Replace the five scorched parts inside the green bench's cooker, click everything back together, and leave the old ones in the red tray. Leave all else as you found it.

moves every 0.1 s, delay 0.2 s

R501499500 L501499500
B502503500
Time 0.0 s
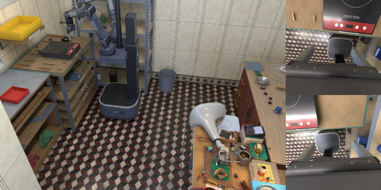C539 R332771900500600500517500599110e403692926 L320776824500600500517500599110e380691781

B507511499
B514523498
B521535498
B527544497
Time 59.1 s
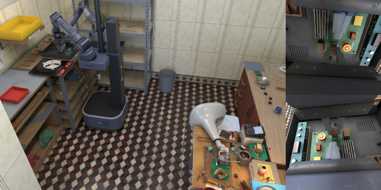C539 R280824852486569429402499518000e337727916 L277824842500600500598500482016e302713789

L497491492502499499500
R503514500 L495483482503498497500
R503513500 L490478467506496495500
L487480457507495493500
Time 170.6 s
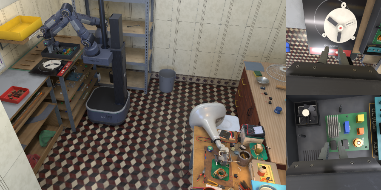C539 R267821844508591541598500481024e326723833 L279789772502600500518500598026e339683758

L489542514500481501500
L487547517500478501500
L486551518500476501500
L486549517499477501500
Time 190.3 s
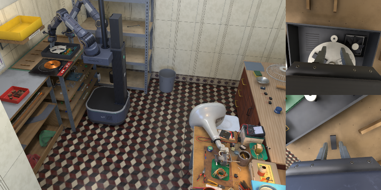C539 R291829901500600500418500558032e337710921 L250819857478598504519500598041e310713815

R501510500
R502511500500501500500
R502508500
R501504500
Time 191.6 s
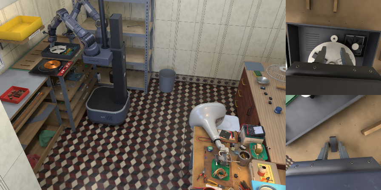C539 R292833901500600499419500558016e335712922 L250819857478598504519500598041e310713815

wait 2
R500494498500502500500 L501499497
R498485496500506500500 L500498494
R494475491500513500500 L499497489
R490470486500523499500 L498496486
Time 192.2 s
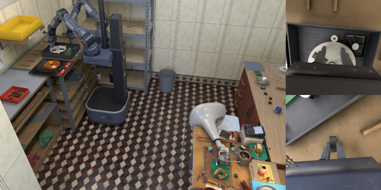C539 R291831901500600499421500561016e336711921 L250819856478598504519500598041e310713814

R486469482500530499500e501487485 L498495484
R486472481500532500500e499489484 L498495482
R485477481501532500500e497491482 L497494480
R485482480500533500500 L497494478
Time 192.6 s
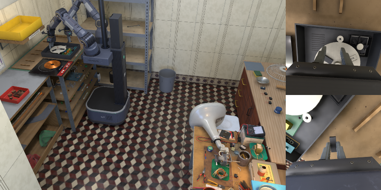C539 R286819895500600499448501586016e337705915 L249818851478597504519500598041e309710810

R485490480500533500500 L497494479
R486495481500533500500 L497494479
R485498481500533500500 L497494479
R485498481500532500500 L497494479
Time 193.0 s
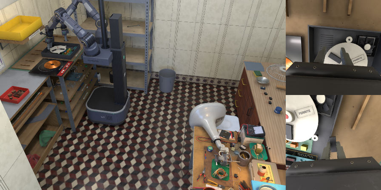C539 R279815887500600500493500600016e334703907 L247815842478597504519500598041e309707804

R485499481500533500500 L497494478
R486499481500533501500 L497494479
R486500481500532501500 L498494479
R485500481500532500500 L498494480
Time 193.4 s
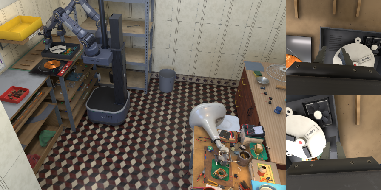C539 R273814879500600500539500592016e329704898 L245813833478597504519500598041e309705799

R485501481500533500500 L497494481
R485502481500533500500 L497495483
R486503482500532500500 L499496485
R487505482500531500500 L499496487
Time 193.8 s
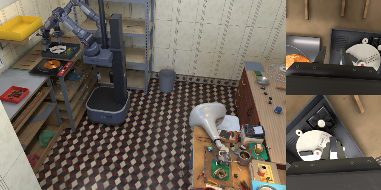C539 R266815871500600500579500561016e325706889 L244811825478598504519500598041e309703793

R489508485500526501500 L499496491
R493513491500516501500e490512491 L500497494
R497512497500507501500 L501498496
L501499498
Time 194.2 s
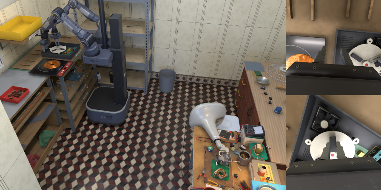C539 R261819866500600500594500535016e321710881 L243810822478598504519500598041e309702790

hold
R502499500500500500500
hold
hold
hold
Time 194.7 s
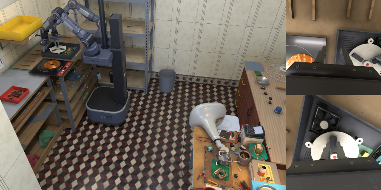C539 R261821866500600500594500533016e320711881 L243810821478598504519500598041e309702790

L501499501
R501499501
hold
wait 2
R500500500500500506500
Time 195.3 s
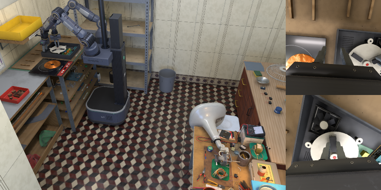C539 R261821866500600500594500533016e320711881 L243810821478598504519500598041e309702790

R499501501500500512500
R500502501500500512500
R501504500500500507500
R503503499
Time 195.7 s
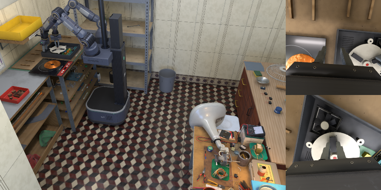C539 R261821866488599500594511533016e322708881 L243810821478598504519500598041e309702790

R505502498500500500500
R504501498500500495500
R503502499500500490500
R501502500500500489500
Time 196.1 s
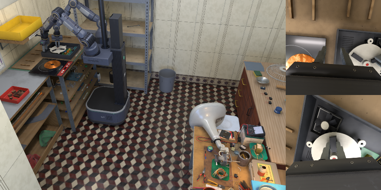C539 R262822866486599500594513533016e322708880 L243810821478598504519500598041e309702790

R500503500500500491500
R500502500500500495500
hold
hold
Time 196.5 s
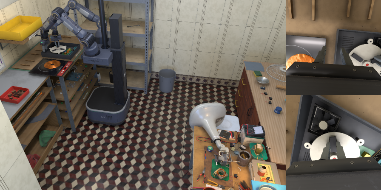C539 R262823866500600500594500533016e319712881 L243810821478597504519500598041e309702790

R500508500
R500513500
R501513500
R501514500
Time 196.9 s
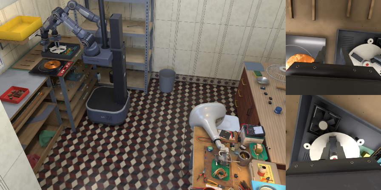C539 R262823866500600500594500533016e319713881 L243810821478597504519500598041e309702790

hold
R501513500
R501509500
R501504500
R501500500
